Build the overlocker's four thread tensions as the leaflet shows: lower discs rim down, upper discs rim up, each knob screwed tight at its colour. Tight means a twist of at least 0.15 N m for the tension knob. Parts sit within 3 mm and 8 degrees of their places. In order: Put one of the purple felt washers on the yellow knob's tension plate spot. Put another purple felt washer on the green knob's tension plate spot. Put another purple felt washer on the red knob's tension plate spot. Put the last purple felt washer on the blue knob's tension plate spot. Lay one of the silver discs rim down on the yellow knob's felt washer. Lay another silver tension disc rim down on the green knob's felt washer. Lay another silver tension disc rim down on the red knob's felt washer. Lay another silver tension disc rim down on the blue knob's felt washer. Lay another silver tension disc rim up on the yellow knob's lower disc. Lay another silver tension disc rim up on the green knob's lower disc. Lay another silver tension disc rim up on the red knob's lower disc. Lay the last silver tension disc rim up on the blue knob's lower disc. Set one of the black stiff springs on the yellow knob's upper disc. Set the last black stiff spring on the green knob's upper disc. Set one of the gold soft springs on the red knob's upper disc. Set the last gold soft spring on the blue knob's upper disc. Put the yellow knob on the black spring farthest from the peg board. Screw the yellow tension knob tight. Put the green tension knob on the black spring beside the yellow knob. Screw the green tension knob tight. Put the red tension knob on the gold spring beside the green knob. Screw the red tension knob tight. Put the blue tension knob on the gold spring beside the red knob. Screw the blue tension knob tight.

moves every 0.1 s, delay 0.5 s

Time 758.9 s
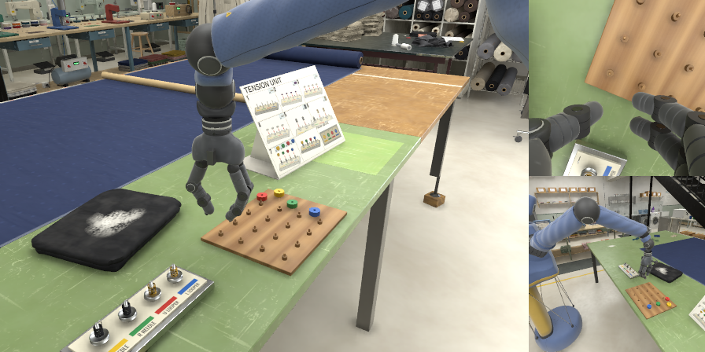C526 R476614461499600499598500480031t500473677i515526678m485526678e569487413

R527499545501497499500
R525500543
R526504542501498500500e486526508
R525510541501498500500
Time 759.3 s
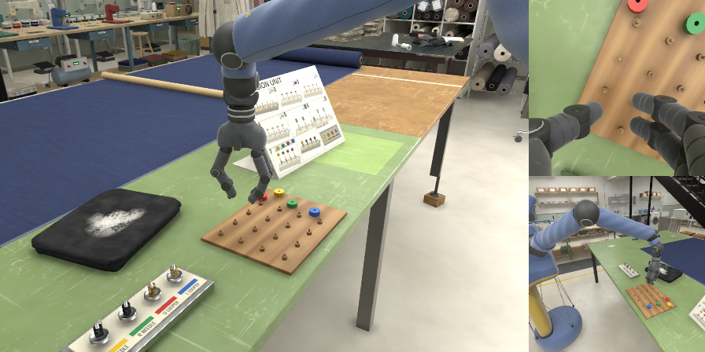C526 R487614481499600499599501483031t500473677i515526678m485526678e571489414

R521517534501498500500
R514520523502497500500
R509519512
R505514503501499500500
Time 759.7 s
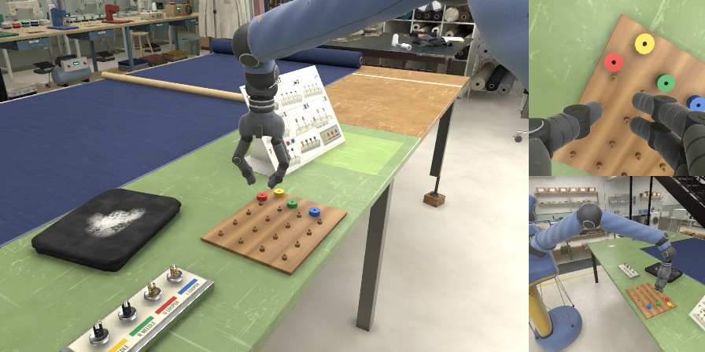C526 R498615501500600499599500487031t500473677i515526678m485526678e566493415

R502507499
hold
hold
R501498498
